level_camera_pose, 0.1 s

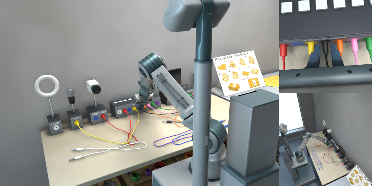R -35 644 1469, -24 83 51, 90 0 43, 23. Base. Camera 703, -2 35 94, 100 6 0
R491661617476583551590500543023 B500500500

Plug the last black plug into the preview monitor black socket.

R494655613475583550590500545023
